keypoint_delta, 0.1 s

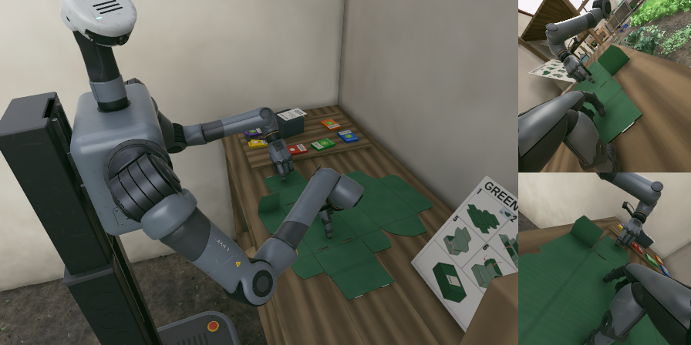R 146 778 825, 1 100 1, -30 -1 95, 69, tips 17 -11 122, 29 105 124, 6 44 75, -13 40 66. L 38 787 1095, 15 99 -8, -35 13 93, 33, tips 18 -13 110, 27 -80 112, 6 -43 75, -13 -41 67. Base. Camera 1613, -4 57 82, 100 6 0

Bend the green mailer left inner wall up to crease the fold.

R501507497496502507499499499t502503501i500499500m500500500r500500500 L502503492499501502502499493t499501501i500500500m500500500r500500500 B500500500
